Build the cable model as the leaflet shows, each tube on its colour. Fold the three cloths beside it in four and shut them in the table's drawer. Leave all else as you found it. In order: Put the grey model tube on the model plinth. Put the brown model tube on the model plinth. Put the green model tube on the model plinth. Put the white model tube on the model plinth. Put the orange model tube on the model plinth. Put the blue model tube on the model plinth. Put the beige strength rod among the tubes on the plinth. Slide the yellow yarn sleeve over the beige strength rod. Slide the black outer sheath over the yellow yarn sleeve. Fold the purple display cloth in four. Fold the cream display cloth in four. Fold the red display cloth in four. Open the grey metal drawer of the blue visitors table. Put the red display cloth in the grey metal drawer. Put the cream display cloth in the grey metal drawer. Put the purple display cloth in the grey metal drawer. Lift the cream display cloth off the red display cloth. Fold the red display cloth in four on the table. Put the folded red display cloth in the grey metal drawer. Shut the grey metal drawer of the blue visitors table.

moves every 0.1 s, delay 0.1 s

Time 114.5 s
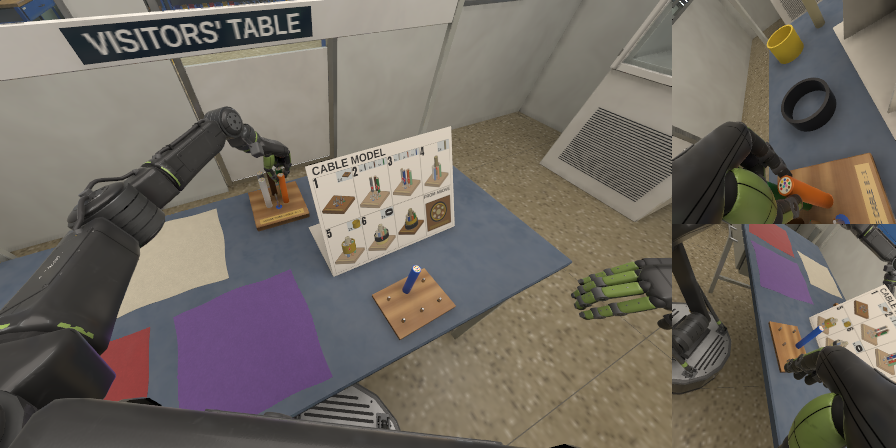C550 R617601284499600500402499519096t515488623i521606624m504606625r487607622l472604602e629538211 L460618398500600500424500435006t516469624i516440625m507455563r490457556l478458551e417571313 E505550

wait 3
Lt501485495
Lt500493498i501508498
Lt500501500i500499500
Lt500502500i500497500
Lt500504500i500496500
Lt500506500i500494500m500501503r500502502l500501501
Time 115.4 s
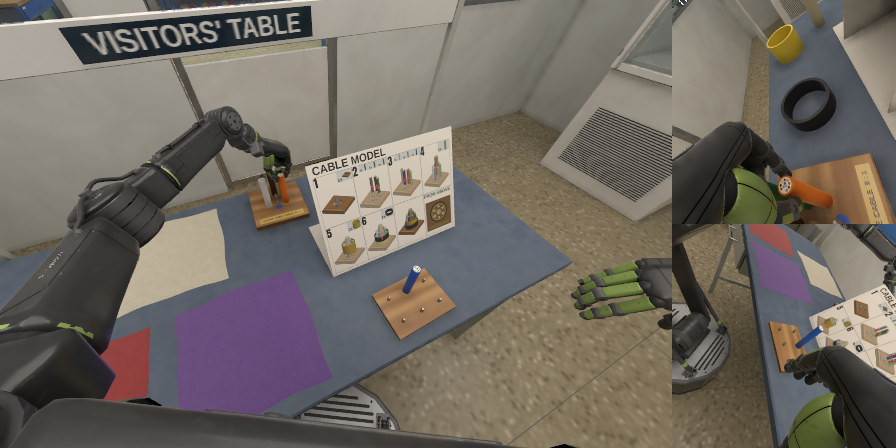C550 R617601283499600500402499519096t515488623i521606624m504606625r487607622l472604602e629538211 L460618398500600500424500435011t515471624i516437625m507455563r490457556l478458551e416571312 E505550

Lt500505500i499494500m500500504r500503504l500501503
Lt500502500i499496500m500500506r500502506l501503504
Lm499500506l501501506
Lm499500504r500500503l500500504
Lr500500502l500501503
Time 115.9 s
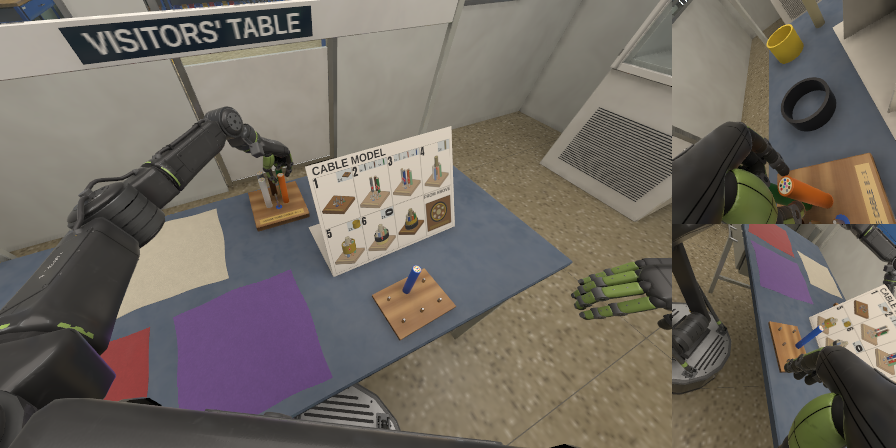C550 R617601283499600500402499519096t515488623i521606624m504606625r487607622l472604602e629538211 L460618398500600500424500435017t515475624i515431625m506456570r490459562l479461557e417571312 E505550

Lm500500502r500500502l500500502
Lm500500502r500500502
Lt500501500m500500502r500500502l501500501
L499494499m500500502r500500502
L499487499t500502500i500499500m500500502
L499478498
L499471497i500498500
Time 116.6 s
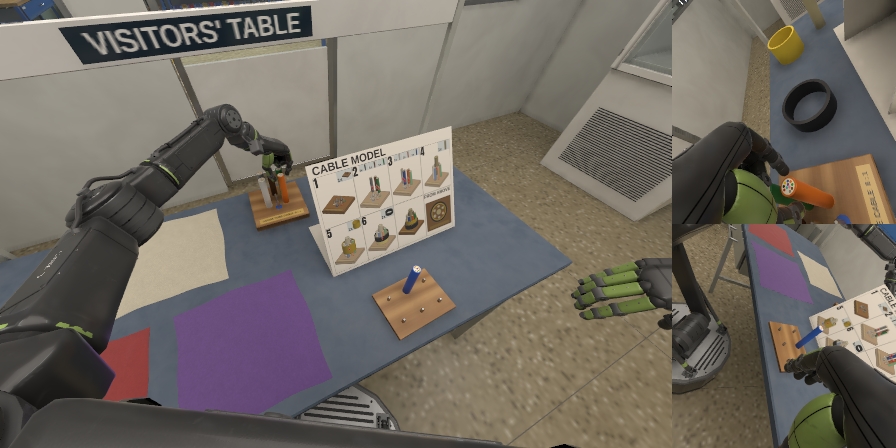C550 R617601283499600500402499519096t515488623i521606624m504606625r487607622l472604602e629538211 L460616398500600500424500435018t515476624i515430625m506456573r490460566l479461559e416570312 E505550

L496469490500496500500t500502500i500498500
L493472480500491500500
L489481469499487500500t500502500
L487489462499484499500i500499500
L487493458500483499500t500502500i500498500e460497472
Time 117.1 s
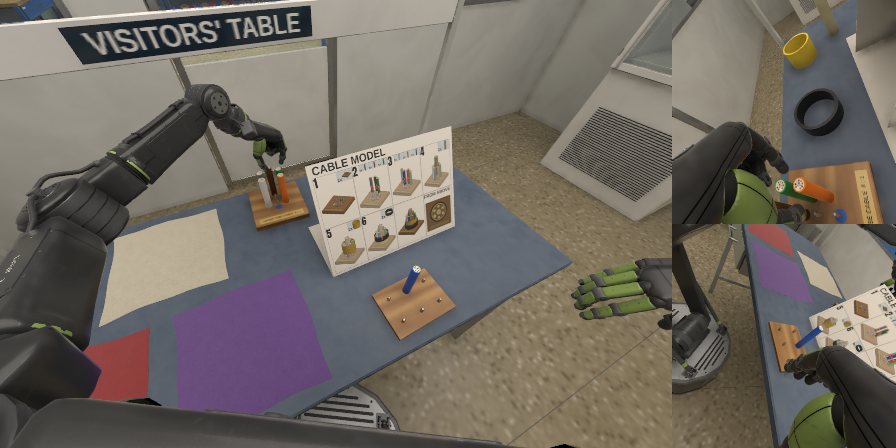C550 R617601283499600500402499519096t515488623i521606624m504606625r487607622l472604602e629538211 L457602388500600500434500425022t515479624i515428625m506456574r490460566l479461559e400566305 E505550

L488494458500483500500
L492495458499483500500t500502500
L496496459499483500500i500499500
L501496459499485500500i500499500
L507496459499488499500
